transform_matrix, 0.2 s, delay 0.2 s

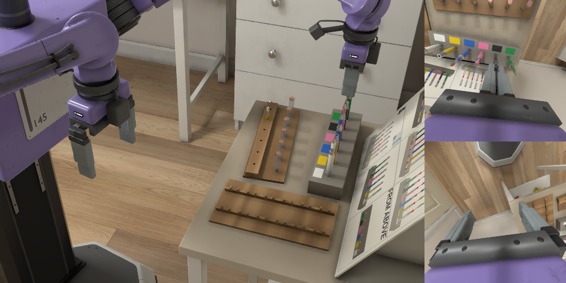R 334 -99 236, 0 0 -100, 0 100 0, 94. L 569 417 148, -1 -1 -100, -20 98 0, 7. Base. Camera 874 -639 856, -41 66 -63, 85 52 -1
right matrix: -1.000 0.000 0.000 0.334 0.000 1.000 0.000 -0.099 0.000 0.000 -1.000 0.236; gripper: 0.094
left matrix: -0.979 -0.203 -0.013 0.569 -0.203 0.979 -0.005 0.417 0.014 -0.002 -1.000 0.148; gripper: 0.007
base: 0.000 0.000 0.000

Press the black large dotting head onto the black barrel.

right matrix: -1.000 0.000 0.000 0.333 0.000 1.000 0.001 -0.099 0.000 0.001 -1.000 0.236
left matrix: -0.980 -0.201 -0.004 0.571 -0.201 0.980 0.000 0.419 0.004 0.001 -1.000 0.147; gripper: 0.000
